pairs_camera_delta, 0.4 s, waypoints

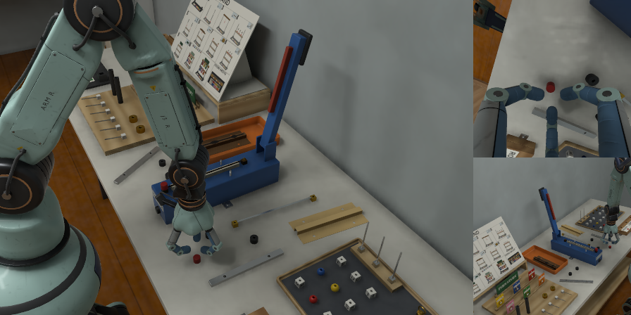R -95 212 1053, 0 78 62, 87 -31 39, 28, tips 0 -22 132, 19 11 132, -19 11 133. Base. Camera 863, 0 -78 -62

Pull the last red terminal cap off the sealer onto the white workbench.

position x=-30 y=-86 z=-4 rotation rx=+0.1 ry=-0.6 rz=-0.5 grip=-1 thumb thumb_x=+0 thumb_y=-1 thumb_z=+0 index index_x=+0 index_y=+0 index_z=+0 middle middle_x=+1 middle_y=+0 middle_z=+0 | base forward=+0 left=+0 turn_left=+0.0
